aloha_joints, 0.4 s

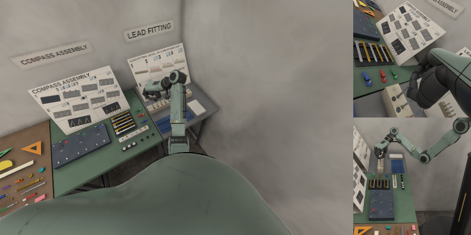R joints -15 31 91 48 -99 -52, 597 316 911, -2 24 -97, 7 97 23, 0, tips 22 50 127, 26 62 129, 8 54 76, -13 52 68. Torso joints 564. Base. Head 14 56. Camera 96 16 1532, 54 14 -83, 25 -97 0
[-0.261, 0.548, 1.594, 0.843, -1.723, -0.908, 0.00, 0.022, 0.050, 0.127, 0.026, 0.062, 0.129, 0.008, 0.054, 0.076, -0.013, 0.052, 0.068, 0.564, 0.000, 0.000, 0.000, 0.250, 0.980]

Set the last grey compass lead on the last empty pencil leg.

[-0.260, 0.545, 1.572, 0.837, -1.715, -0.922, 0.00, 0.026, 0.071, 0.113, 0.030, 0.042, 0.115, 0.008, 0.053, 0.077, -0.013, 0.052, 0.068, 0.563, 0.000, 0.000, 0.000, 0.250, 0.980]
